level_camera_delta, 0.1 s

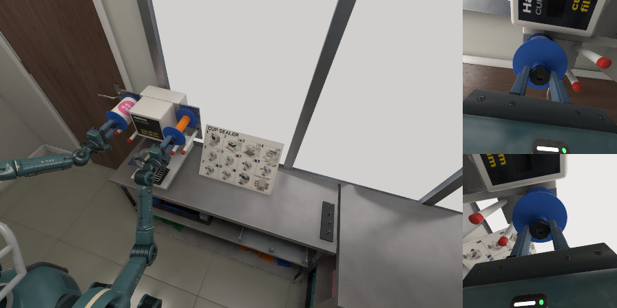R -257 762 710, 32 0 95, -6 -100 2, 36. L -550 763 807, 31 0 95, -9 100 3, 38. Base. Camera 1077, 2 76 64, 100 -3 0

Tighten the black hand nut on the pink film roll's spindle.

R500500500500500499511 L500500500500500500510 B500500500
